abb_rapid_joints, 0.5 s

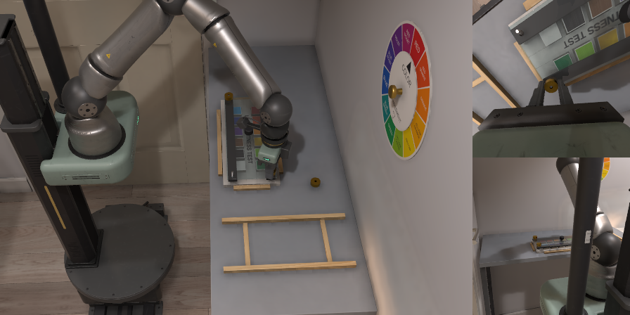R joints -18 42 -49 102 38 55 155, 534 -159 48, 0 0 -100, 39 92 0, 26. Torso joints 456. Base. Camera 406 -1027 1103, 3 66 -75, 100 -4 0
MoveAbsJ [-17.7,41.5,-49.3,101.7,38.1,54.9,155.3], vmax, fine, tool0;
g_MoveTo 25.7;
Set_torso [456.0];
Set_base [0.0,0.0,0.0];

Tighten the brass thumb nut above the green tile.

MoveAbsJ [-18.5,42.1,-50.4,101.9,39.1,55.0,160.0], vmax, fine, tool0;
g_MoveTo 35.7;
Set_base [0.0,0.1,0.0];
